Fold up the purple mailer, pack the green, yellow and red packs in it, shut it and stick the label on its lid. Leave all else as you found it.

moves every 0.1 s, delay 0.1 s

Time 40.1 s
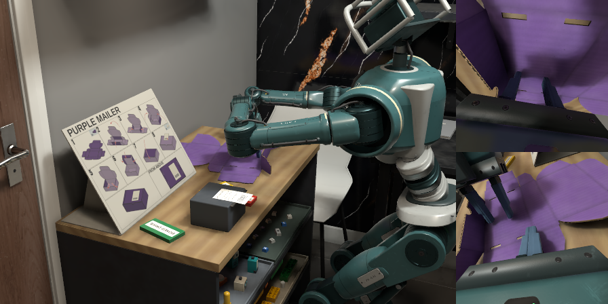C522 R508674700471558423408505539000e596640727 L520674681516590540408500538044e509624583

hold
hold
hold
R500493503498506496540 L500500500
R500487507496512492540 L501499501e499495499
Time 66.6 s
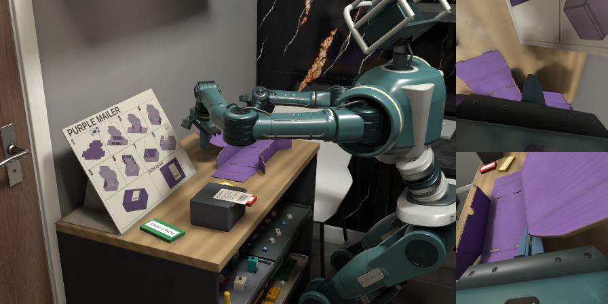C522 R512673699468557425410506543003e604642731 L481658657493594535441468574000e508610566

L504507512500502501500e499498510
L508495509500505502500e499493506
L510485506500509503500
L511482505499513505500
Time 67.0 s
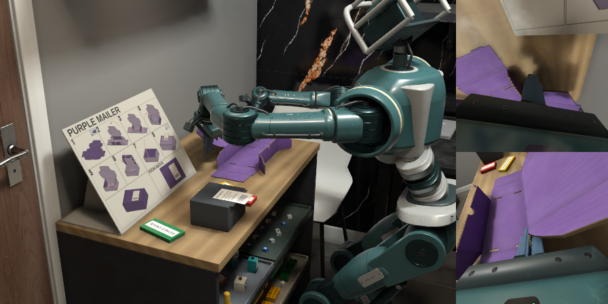C522 R512673699468557425410506543003e604642731 L483662662493593535447467578000e507611570

L511480508499514506500
L512480512499513506500
L511481516499513506500
L509482518498513506500
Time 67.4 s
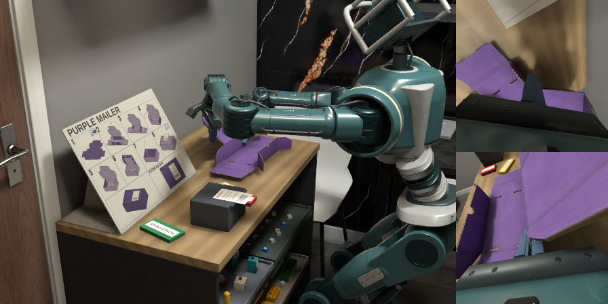C522 R512673700466555424410506544003e605643731 L487654664492593535465465587000e507607571

L504486519497513507500
L501491521496513507500
L499499523496513507500
L498506522496512508500
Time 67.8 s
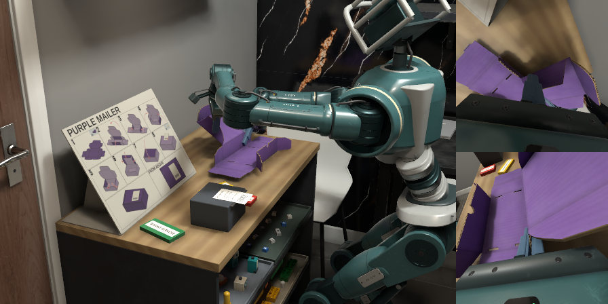C522 R512673700466556424410506544003e604643731 L489649673489594531489468594000e508603580

L497513519496510507500
L497517516496510506500
L497520513496509505500
L497520510497508504500
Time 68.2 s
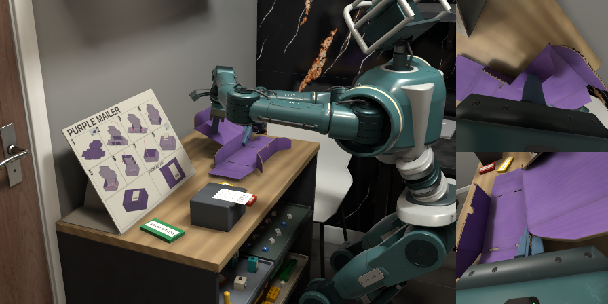C522 R512673700467557425410505544003e604642731 L488654680484595527507474596000e509604590

L498513506498505502500
hold
L500502501
hold
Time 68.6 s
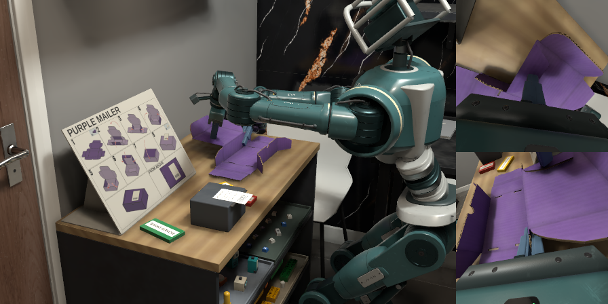C522 R512674700467558425410506544003e604642731 L487658682483595525513477596000e510606594

hold
L503485491501500499500
L505471480502500499500
L500474466506499500500
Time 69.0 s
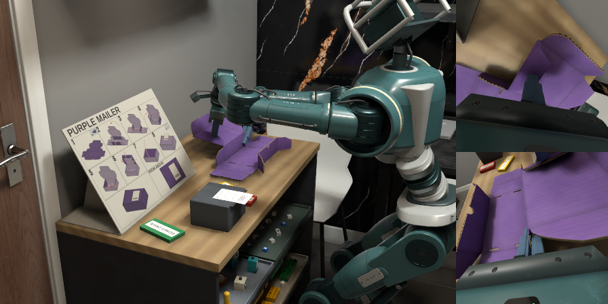C522 R512674700468558425410506543003e604642731 L488654680483595526513476596000e510605592

L493490460508500501500
L486506466507502505500
L483516478505505509500
L487520488502509512500
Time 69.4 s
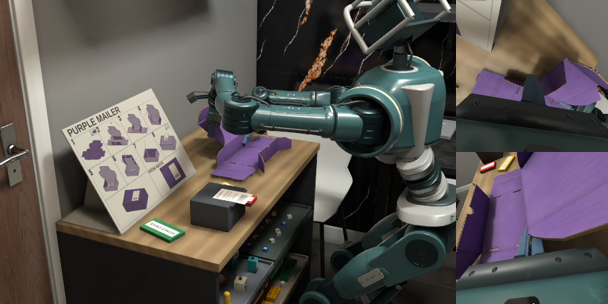C522 R512673699468557425410505543003e604642731 L485652665478591536516467593000e508604572

L493519495500512514500
L497526498499511513500
L499533498499509510500
L506535496499505506500
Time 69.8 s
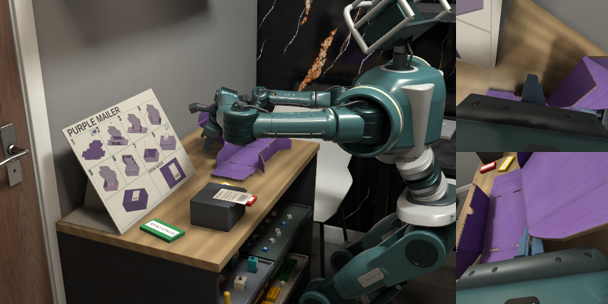C522 R512673699468557425410505543003e604642731 L482662663468586540537472589000e508609566

L512531494499502502500
L517518489499501499500e501503491
L521506485498501496500
L524500487498501495500
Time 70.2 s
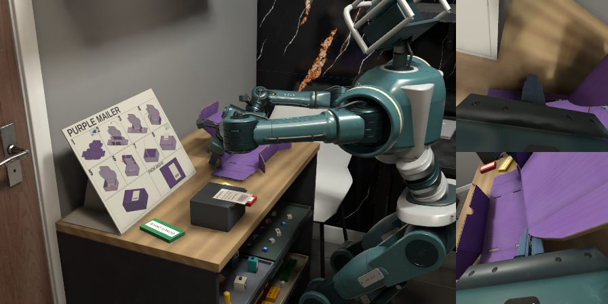C522 R512673699468558425410505543003e604642731 L487672659467585541541474588000e508613563

L527501492498501495500
L528501500498501495500
L529500508498502494500
L526500514497502494500
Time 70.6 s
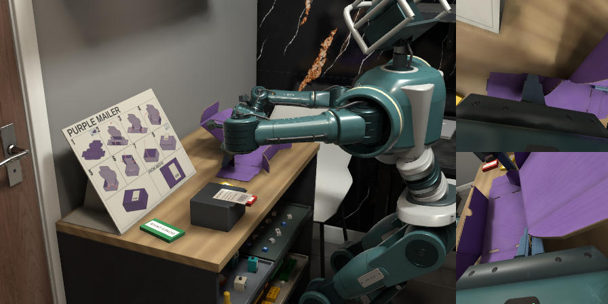C522 R512674699469558424409506541003e603642731 L499672657474589538540474588000e508613560

L520500518497502495500
L515500523497502494500
L509500525497502494500
L503500524498502494500
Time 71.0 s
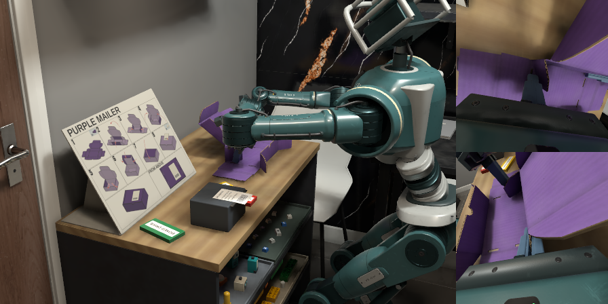C522 R512673699468557424410506542003e604642731 L506672664482592535540474588000e507612570

L498500521498501495500
L498500513499501497500
hold
hold
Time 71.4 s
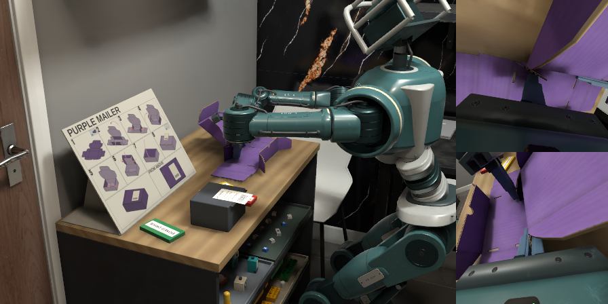C522 R512673699468557425410506543003e604642731 L507672672489594533541474588000e508613579

L499500500
hold
L500496491500499501500
L502489475501499503500
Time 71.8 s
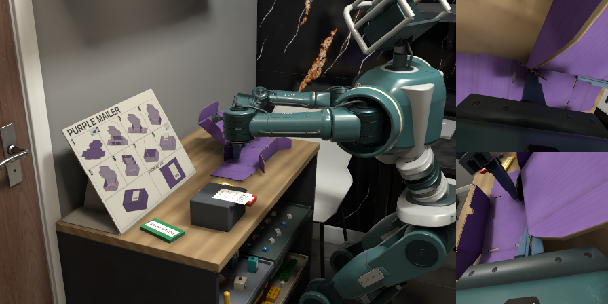C522 R512673699468557425410506543003e604642731 L507672672489594533541474588000e508613579

L506481463500500500500
L512474459497502494500
L520473462496503491500
L529478464497502492500e505486471
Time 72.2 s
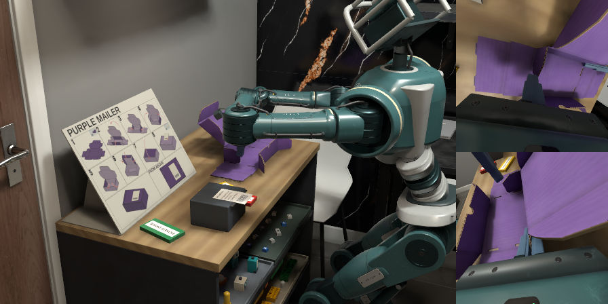C522 R512673699468557425410506543003e604642731 L509665658490594532541474588000e508609566

L539487473497501494500
L548496486498501496500
L548508496498501497500
L540521499
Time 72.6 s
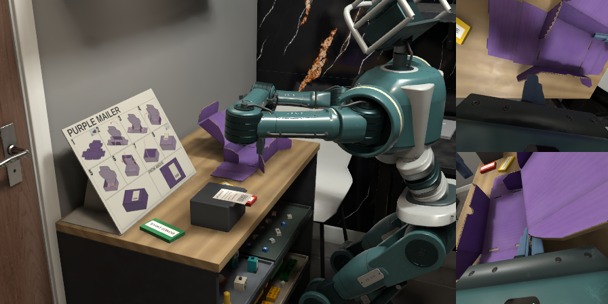C522 R512673699468557425410505543003e604642731 L528659647499596529540474588000e509605557

L521529498499501498500
L501531496
L486524495
L478512494
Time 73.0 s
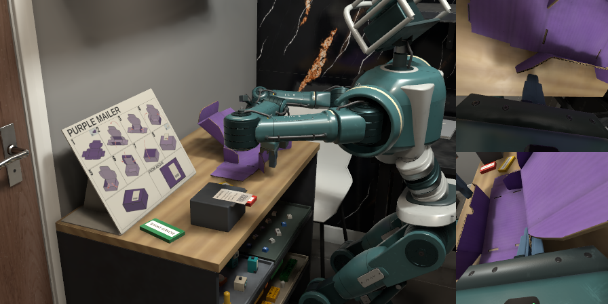C522 R512673699468557425410505543003e604642731 L534671646502596527541474588000e508610560

L474503495
L474500497500500499500
L475500501499500498500
L476500507498501496500
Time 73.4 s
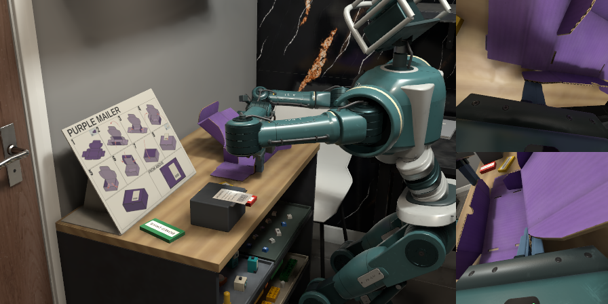C522 R512673699468557425410506543003e604642731 L523672644503596527540474588000e509612555

L480500514498502495500e497499515
Re500498499 L484500520498502495500e496498523
L489500523497501495500
L495501525497501495500
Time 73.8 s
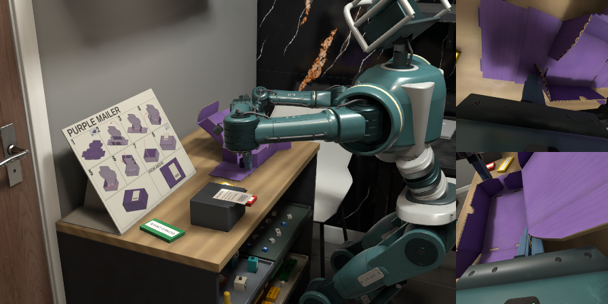C522 R512673699467557425410505544003e604641731 L515672651511597524541474588000e508612561

L501500526498501495500
L508500525498502495500
L514499522498502495500
L518500517498501495500
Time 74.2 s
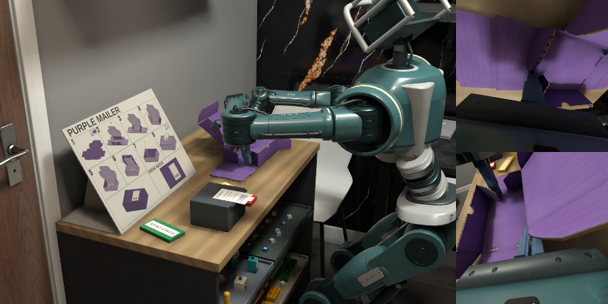C522 R512673699467557425410505543003e604641731 L517672661519596520541474588000e507613574

L515501510498501496500
L507501504
hold
L500500500
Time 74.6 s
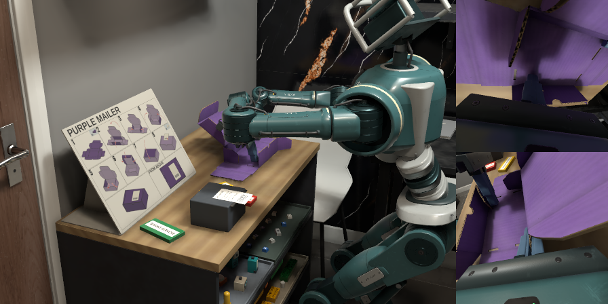C522 R512673699468557425410505543003e604641731 L522672665524596517541474588000e508614580

hold
L493500494501499502500
L481501484502498505500
L473499472502498507500
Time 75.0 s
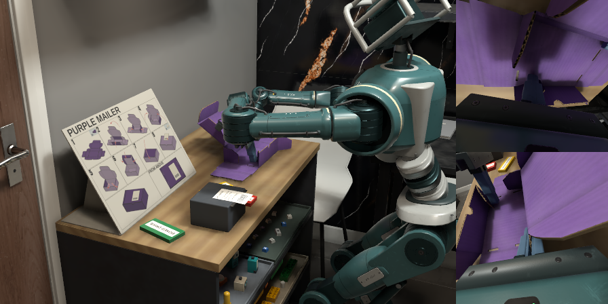C522 R512673699468557425410505543003e604641731 L520672663521596518540474588000e508614579

L472495463499499509500
L471492460495499509500
Re500501501 L468492462491499508500e502485479
L465494464490500507500e502485486
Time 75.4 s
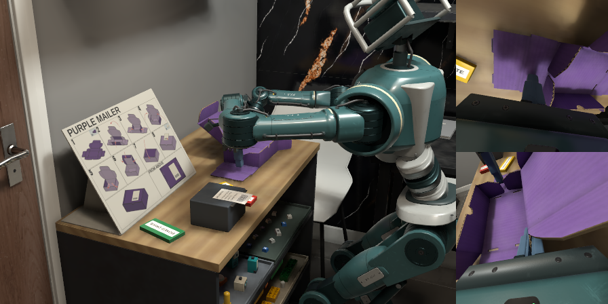C522 R512673699468557425410505543003e604641731 L507670647509598515541482589000e508611565

L463496466490500505500e502492488
L467502471491500504500e501497494
L476511480494500503500
L486517489496500502500
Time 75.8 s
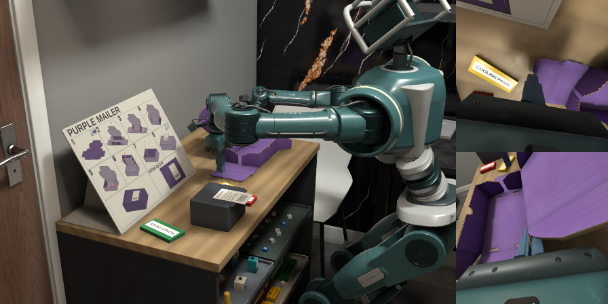C522 R512673699468557425410505543003e604642732 L493670634501600502542497591000e508607560

L494519496
L499514501
hold
hold
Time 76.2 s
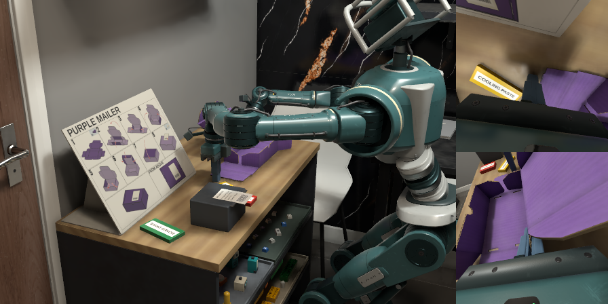C522 R512673699467557425410505543003e604641732 L490676632500600500542500591000e508609560

hold
L501502504
L503502507
L504502510
L505502510
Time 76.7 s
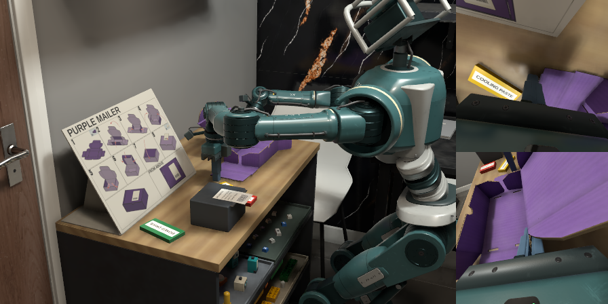C522 R512673699468557425410505543003e604641732 L491676633500600500542500591000e508609561

hold
L503502506501501499500
hold
hold
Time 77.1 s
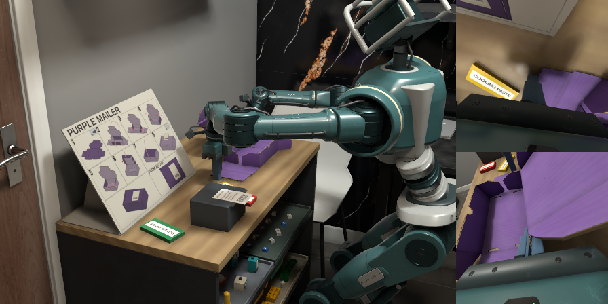C522 R512673699468558425410505543003e604641732 L491676635500600499541501591000e508609563

L502498504503501503500
L502495503505501507500
L501490503507501511500
L502488504508501514500
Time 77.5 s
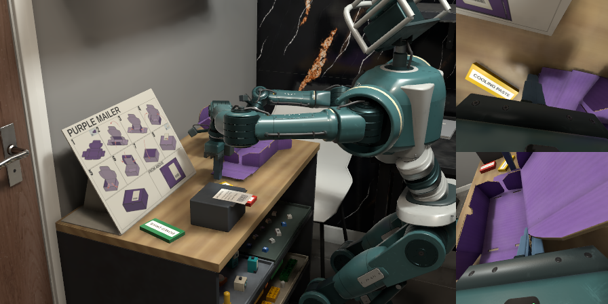C522 R512674700468558425410506543003e604641732 L491674635492600502542501591000e508609561

L502485505509500516500
L503484506510500515500
L504483508514500509500
L505482510517500500500
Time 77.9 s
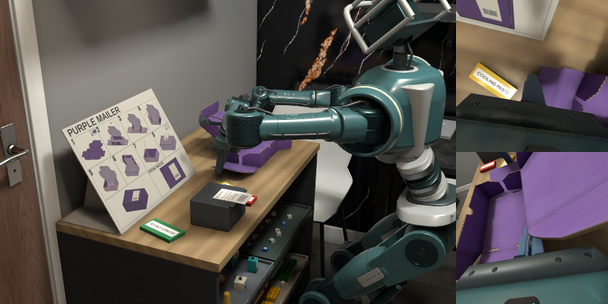C522 R512674700468558425410506543003e604641732 L492669636472595513542500591000e510607554

L508481512518500495500
L511480515518500493500
L513481517518500492500
L513484517518501491500
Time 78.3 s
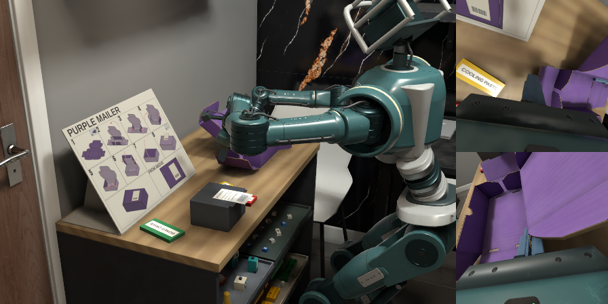C522 R512674700468558425410505543003e604641732 L495661640475590536541476588000e512607545

L509496507517501491500
L504508497517500492500
L503513496517500492500
L506512501517500492516e511509482
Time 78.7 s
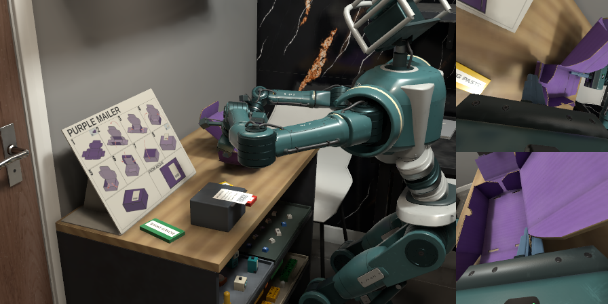C522 R512673700468558425410506542003e604641732 L498659643487578561536446577000e516611537

L507505506516500493500
L508497509513500494532
L510496511507500496500
L511497513502500499529
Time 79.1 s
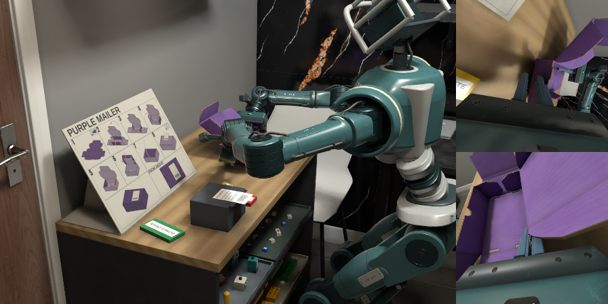C522 R512673699468558425410506542003e604641732 L501661645494566575530430564017e520615530

L512500514
L511503514500500500519
L510505515
L509505516
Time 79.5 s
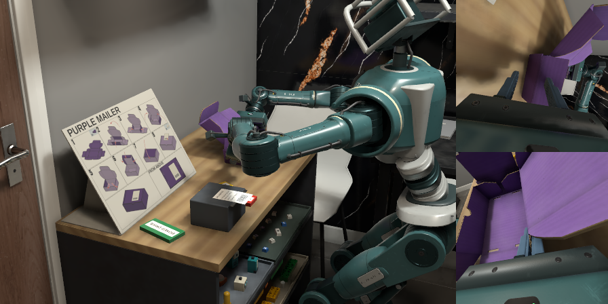C522 R512674699468558425410506542003e604641732 L506660651494564576529428563054e518616534

L508503517
L508501518
L508499518499500501500
L508498519498501502500
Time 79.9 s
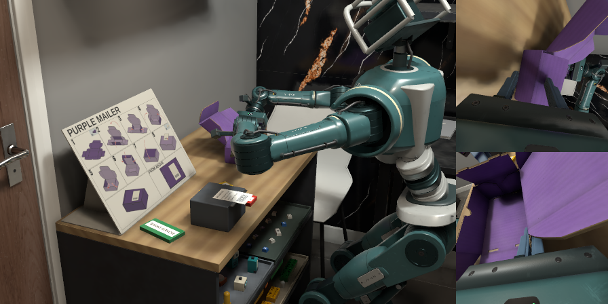C522 R512673700468557424410506542003e604641732 L510661658494565576529428563054e515617541

L504502515494500504500
L499505508490498507492
L495507505489496510500
L493509504489496511491e493494523
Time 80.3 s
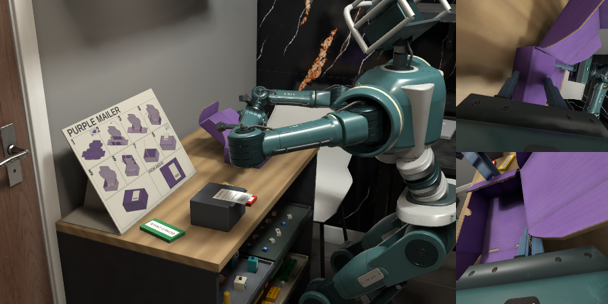C522 R512674700468558425410506543003e604641732 L511662664488571569533437570048e511617549

L493509505490496512500e494496526
L492509507491495513500e495498529
Re499504497 L492511508491495514500
L491512507490496515500
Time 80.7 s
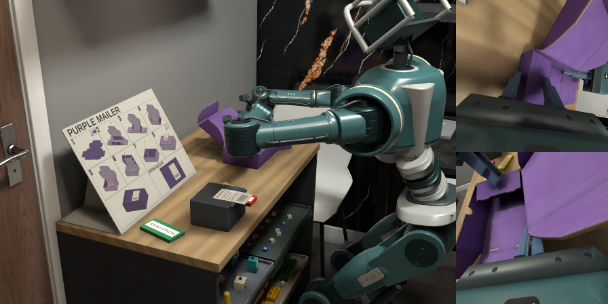C522 R512674700467558426410505544003e604641732 L509665665470577556538455581044e509615559

L491512506489497515500
L490511505490498514500
L493508503495499509500
hold
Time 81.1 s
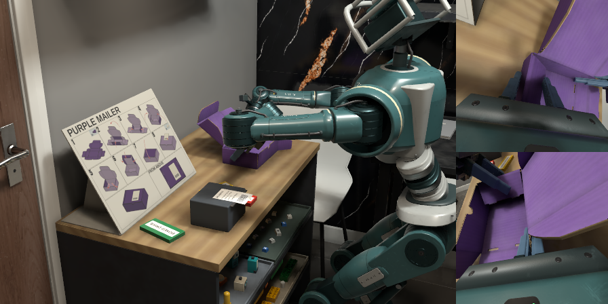C522 R512674700467558426410505544003e604642731 L506668667451576543541477588044e507614572

L498503500
hold
L498503500499500501493
L495505500495499506500
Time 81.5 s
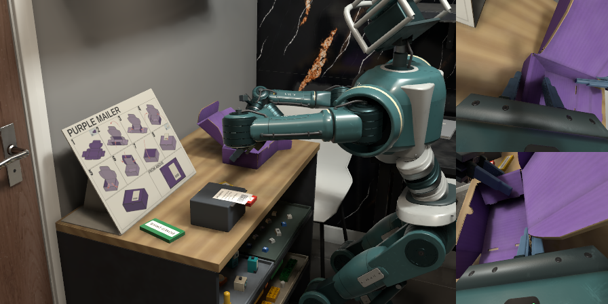C522 R512674700467558426410505544003e604642731 L505668667450575543541477588044e507615573

L493506500491499511490
L491505498490499514490
L491503496492500514490
L493500496495500509490
